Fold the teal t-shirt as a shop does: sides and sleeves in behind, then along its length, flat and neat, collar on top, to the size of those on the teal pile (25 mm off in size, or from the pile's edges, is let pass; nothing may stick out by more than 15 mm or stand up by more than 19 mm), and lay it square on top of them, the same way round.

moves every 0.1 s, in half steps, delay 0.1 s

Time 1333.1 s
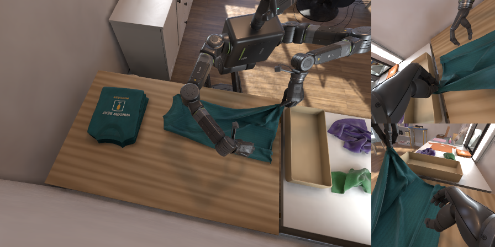C566 R575745330513587547596501471045t515517624i521577625m504577625r488577621l473580609e504703378 L624718375500600500502500600000t515456624i523447627m502453625r487453621l473451609e699664429

R519502519512504493500 L487476505500514500500e498488505
R517504518513502495500 L487478505500512500500
R517502518512502496500 L487478505500512500500
R516502517509502495500 L488480504500512500500
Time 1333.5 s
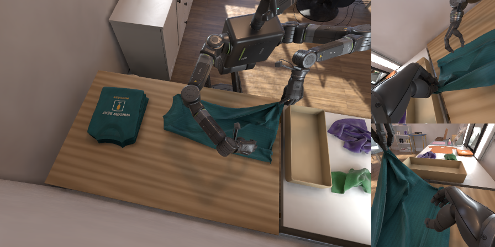C566 R579745335518581556595500469045t515517624i521577625m504577625r488577621l473580609e505707378 L621713376500600500513500599000t515456624i523447627m502453625r487453621l473451609e698662430

R513502516509502495500 L491480505500510500500
R512500514509502495500 L491484505500508500500
R511500512507502496500 L490484503498506501500
R507500510 L495490503500504500500
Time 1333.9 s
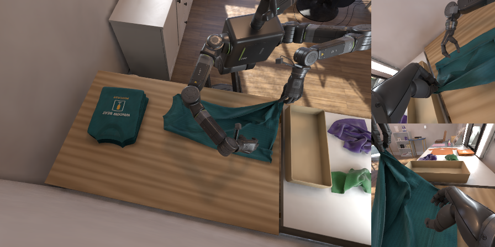C566 R582746337521577560594499467045t515517624i521577625m504577625r488577621l473580609e505708378 L619710376500600500519500598000t515456624i523447627m502453625r487453621l473451609e698661430

L499496503500502500500
hold
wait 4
L501500502
hold
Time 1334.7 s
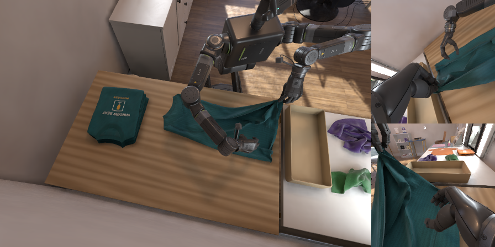C566 R582746338522576561594499467045t515517624i521577625m504577625r488577621l473580609e505709378 L618709376500600500520500598000t515456624i523447627m502453625r487453621l473451609e698661429

hold
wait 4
R503494505499502498500
R503492510500504496500
R505490513500504496500e483494507
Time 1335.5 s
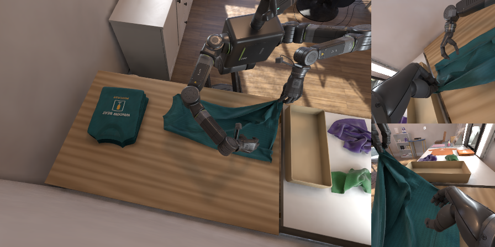C566 R583746338523576560594498466045t515517624i521577625m504577625r488577621l473580609e503709379 L618709376500600500520500598000t515456624i523447627m502453625r487453621l473451609e698661429

R506490515500506496500
R506490515497506495500
R506490515498506492500
R506490515498508492500
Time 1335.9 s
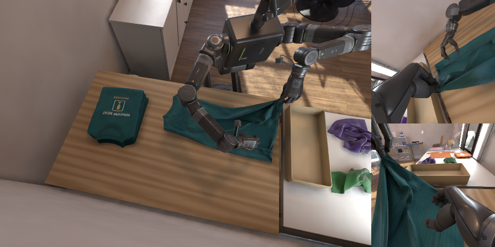C566 R584744341528576559593495463045t515517624i521577625m504577625r488577621l473580609e500708380 L618709376500600500520500598000t515456624i523447627m502453625r487453621l473451609e698661429

R507492517498508492500
R508492519498508492500
R510492519498508492500
R509494520498508492500
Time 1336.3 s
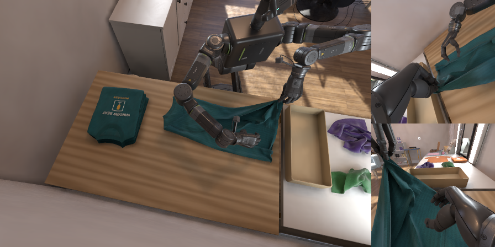C566 R585743344535575556590489458045t515517624i521577625m504577625r488577621l473580609e495710383 L618709376500600500520500598000t515456624i523447627m502453625r487453621l473451609e698661429

R509494522497508490500
R509494522497508490500
R510496524497510490500
R510496524497510490500
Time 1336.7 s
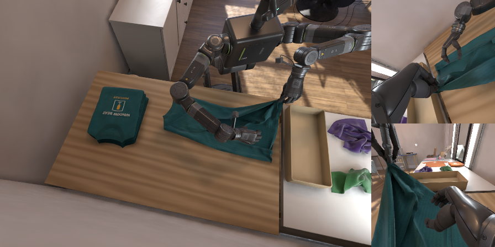C566 R588742348544573552586482453045t515517624i521577625m504577625r488577621l473580609e490711386 L618709376500600500520500598000t515456624i523447627m502453625r487453621l473451609e698661429

R510496524499510489500
R512498523499510489500
R513498525497510490500
R513498525497508490500
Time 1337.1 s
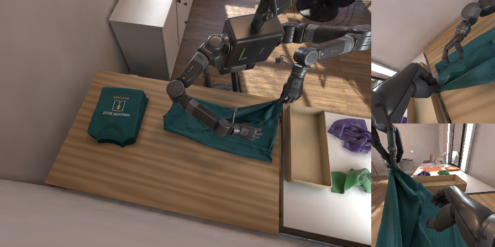C566 R590742352553570547581475446045t515517624i521577625m504577625r488577621l473580609e485713390 L618709376500600500520500598000t515456624i523447627m502453625r487453621l473451609e698661429

R510498524498508492500
R512500523499504494500
R513502525
R515506524500500500500
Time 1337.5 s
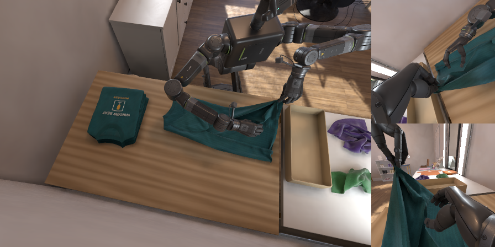C566 R593742357560568543576469443045t515517624i521577625m504577625r488577621l473580609e482715393 L618709376500600500520500598000t515456624i523447627m502453625r487453621l473451609e698661429

R514508522
R514510522
R512512523
R514514522e504498498
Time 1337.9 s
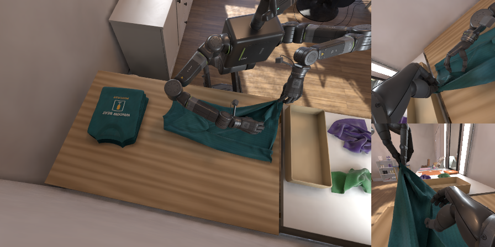C566 R596744361560568543576469443045t515517624i521577625m504577625r488577621l473580609e482715393 L618709376500600500520500598000t515456624i523447627m502453625r487453621l473451609e698661429

R513516520
R512514519
R512516519
R511516517
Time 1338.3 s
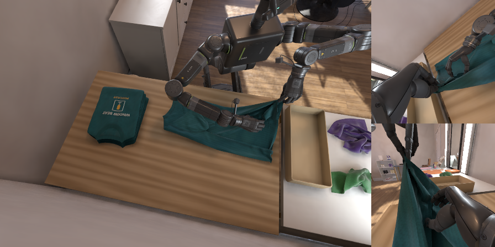C566 R598747365560567543576469443045t515517624i521577625m504577625r488577621l473580609e483716393 L618709376500600500520500598000t515456624i523447627m502453625r487453621l473451609e698661429

R509516518
R509514518
R510512515
R509512513
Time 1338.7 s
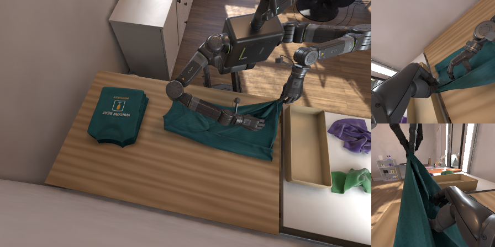C566 R600751369560567543576469443045t515517624i521577625m504577625r488577621l473580609e483717393 L618709376500600500520500598000t515456624i523447627m502453625r487453621l473451609e698661429

R507510510
R504506507
hold
hold
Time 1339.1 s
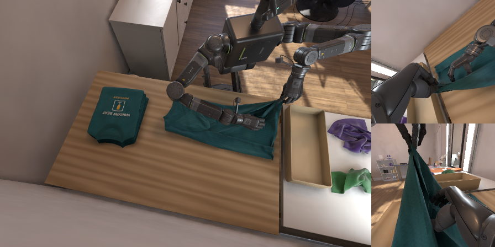C566 R602753370560567543576469443045t515517624i521577625m504577625r488577621l473580609e484718393 L618709376500600500520500598000t515456624i523447627m502453625r487453621l473451609e698661429

Rt499499500
hold
hold
Rt499499501
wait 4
R494490494
R488480486499498503500t500500499
R484472479
